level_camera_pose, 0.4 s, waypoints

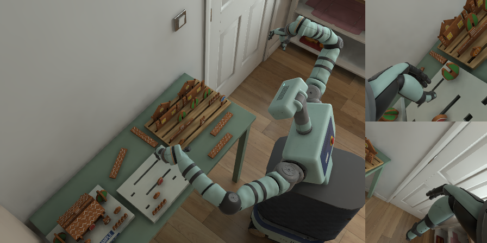R 421 1352 1360, 0 100 0, -59 0 80, 81, tips 13 -10 103, 18 89 104, 3 90 105. L -145 1507 798, -1 100 -1, 73 0 -68, 20, tips 12 -23 104, 17 -55 105, 3 -56 106. Base. Camera 1647, -3 83 55, 100 4 0
R605838590500600500441500580081t500500500i500500500m500500500 L464877450499600499573500432020t500500500i500500500m500500500 B500500500

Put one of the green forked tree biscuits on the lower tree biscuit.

L474873485499600499573500432020
